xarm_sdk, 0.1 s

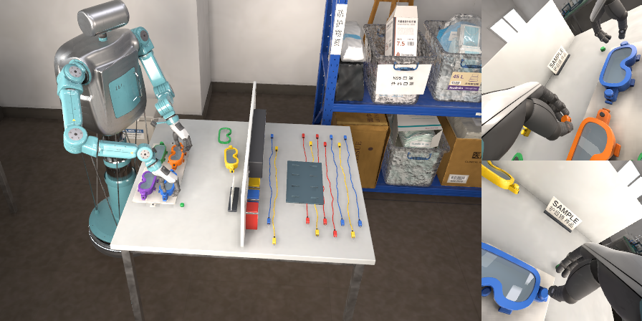R 532 -279 62, -7 -1 -100, 99 14 -7, 30, tips 16 25 125, 21 69 126, 4 70 125. L 438 -14 93, 0 0 -100, -99 12 0, 12, tips 15 -32 124, 21 -59 125, 4 -59 125. Base. Camera 1545 -1636 1483, -35 72 -60, 90 44 1
right.set_servo_cartesian([531.8, -278.9, 62.2, -175.8, 0.1, 98.2])
right.set_gripper_position(263)
right.move_thumb(15.5, 24.7, 124.5)
right.move_index(20.9, 69.1, 125.8)
right.move_middle(3.9, 69.6, 125.3)
left.set_servo_cartesian([438.1, -14.4, 92.6, -179.9, 0.1, -97.1])
left.set_gripper_position(104)
left.move_thumb(15.1, -32.3, 123.9)
left.move_index(21.3, -59.4, 125.4)
left.move_middle(3.9, -58.9, 125.4)
base.move(0.0, 0.0, 0.0)

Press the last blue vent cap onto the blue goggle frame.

right.set_servo_cartesian([533.3, -282.0, 64.0, -176.0, 0.0, 97.7])
right.set_gripper_position(268)
right.move_thumb(15.3, 24.1, 124.7)
right.move_index(20.8, 69.2, 125.8)
right.move_middle(3.9, 69.0, 125.3)
left.set_servo_cartesian([437.2, -19.3, 90.5, -179.9, 0.1, -95.8])
left.set_gripper_position(0)
left.move_thumb(14.9, -39.2, 122.0)
left.move_index(21.4, -55.5, 123.9)
left.move_middle(4.2, -56.1, 124.3)
base.move(-0.2, 0.1, 0.0)
